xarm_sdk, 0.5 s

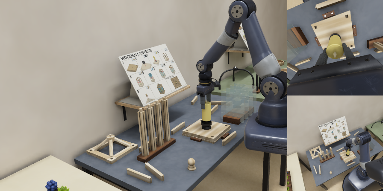R 414 -96 884, 0 0 -100, 21 98 0, 49. Base. Camera -58 1351 1462, 49 -82 -31, -87 -48 -9
arm.set_servo_cartesian([413.8, -96.1, 884.5, -179.9, 0.0, 167.8])
arm.set_gripper_position(376)
base.move(0.0, 0.0, 0.0)

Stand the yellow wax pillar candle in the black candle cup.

arm.set_servo_cartesian([415.3, -95.2, 860.5, -179.9, 0.0, 167.8])
arm.set_gripper_position(304)
